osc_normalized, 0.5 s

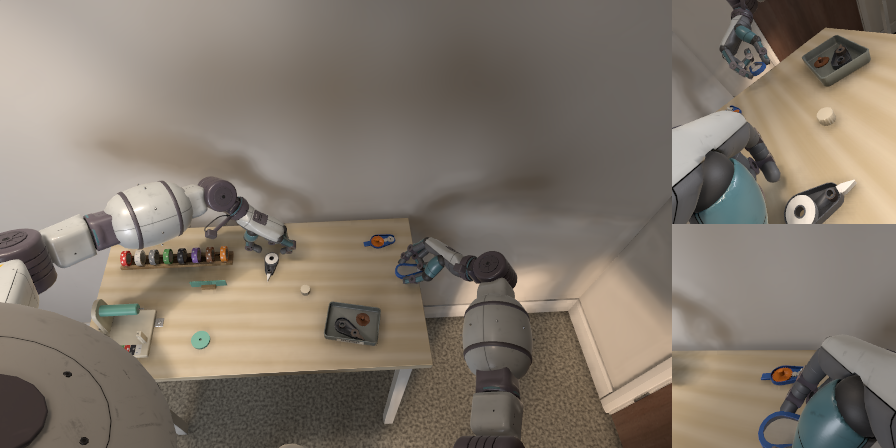R 712 -230 47, -29 66 -70, 92 39 0, 18, tips 24 29 153, 22 87 155, 8 46 85. L 678 153 38, 0 0 -100, -18 98 0, 31, tips 23 -22 136, 24 -94 138, 9 -54 93. Base. Camera 45 -230 1171, 56 17 -82, 27 -96 -1

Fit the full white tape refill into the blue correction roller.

[0.000, 0.000, 0.000, 0.000, 0.000, 0.000, 0.95, 0.000, 0.000, 0.000, 0.000, 0.000, 0.000, 0.000, 0.000, 0.000, -0.054, 0.007, -0.090, 0.000, 0.000, 0.013, 0.48, 0.000, 0.000, 0.000, 0.000, 0.000, 0.000, 0.000, 0.000, 0.000, 0.000, 0.000, 0.000]
